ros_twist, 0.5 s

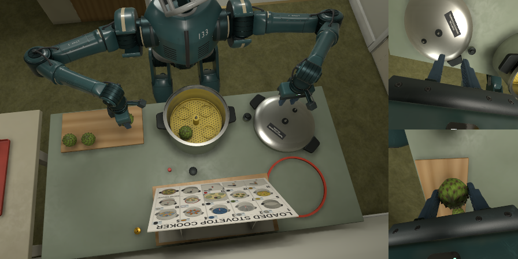R 335 -267 956, 0 -1 -100, 98 19 0, 55. L 361 359 1024, 0 0 -100, 1 -100 0, 34. Base. Camera 767 -54 1962, -33 5 -94, 12 99 1

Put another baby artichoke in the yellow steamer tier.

right_twist: {linear: {x: -0.035, y: 0.278, z: 0.104}, angular: {x: 0.01, y: -0.01, z: 0.56}}
right_gripper: {position: 0.045}
left_twist: {linear: {x: 0.000, y: 0.000, z: 0.000}, angular: {x: 0.00, y: 0.00, z: 0.00}}
left_gripper: {position: 0.034}
cmd_vel: {linear: {x: 0.000, y: 0.000}, angular: {z: 0.000}}
